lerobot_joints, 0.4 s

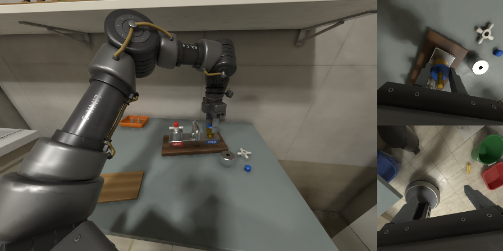R joints -14 141 31 118 -68 46 148, 400 -376 118, 0 0 -100, 0 -100 0, 110. L joints 135 12 -132 79 -71 48 108, 581 202 93, 0 -1 -100, -65 -76 0, 41. Torso joints 465. Base. Head 31 29. Camera 128 46 366, 75 44 -49, 51 -86 0
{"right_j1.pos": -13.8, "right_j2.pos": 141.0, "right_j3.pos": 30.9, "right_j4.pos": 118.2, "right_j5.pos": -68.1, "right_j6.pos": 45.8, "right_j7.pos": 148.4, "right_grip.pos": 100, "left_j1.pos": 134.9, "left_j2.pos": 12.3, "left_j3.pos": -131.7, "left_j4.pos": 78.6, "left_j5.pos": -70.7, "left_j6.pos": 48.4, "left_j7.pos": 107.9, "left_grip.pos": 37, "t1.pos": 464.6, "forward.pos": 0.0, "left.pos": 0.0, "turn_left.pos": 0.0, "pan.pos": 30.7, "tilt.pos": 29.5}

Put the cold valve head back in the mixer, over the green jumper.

{"right_j1.pos": -13.7, "right_j2.pos": 140.9, "right_j3.pos": 30.9, "right_j4.pos": 118.3, "right_j5.pos": -68.1, "right_j6.pos": 45.8, "right_j7.pos": 148.4, "right_grip.pos": 100, "left_j1.pos": 134.5, "left_j2.pos": 12.8, "left_j3.pos": -131.2, "left_j4.pos": 79.4, "left_j5.pos": -70.4, "left_j6.pos": 47.5, "left_j7.pos": 108.6, "left_grip.pos": 25, "t1.pos": 464.7, "forward.pos": 0.0, "left.pos": 0.0, "turn_left.pos": 0.0, "pan.pos": 30.7, "tilt.pos": 29.5}
